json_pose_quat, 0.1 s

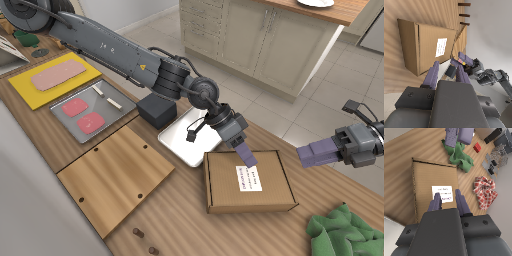R 311 264 1015, 32 65 -69, 78 23 58, 36. L 302 394 1047, 19 -82 -53, 12 -52 85, 43. Base. Camera 568 173 1446, -60 -13 -79, -20 98 -1
{"right": {"position": [0.311, 0.264, 1.015], "rotation": [0.040, -0.482, -0.782, -0.393], "gripper": 0.036}, "left": {"position": [0.302, 0.394, 1.047], "rotation": [0.479, 0.870, 0.102, 0.055], "gripper": 0.043}, "base": [0.000, 0.000, 0.000]}

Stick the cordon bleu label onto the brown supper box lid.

{"right": {"position": [0.303, 0.250, 1.042], "rotation": [0.041, -0.481, -0.782, -0.393], "gripper": 0.060}, "left": {"position": [0.301, 0.399, 1.060], "rotation": [0.483, 0.868, 0.102, 0.056], "gripper": 0.060}}
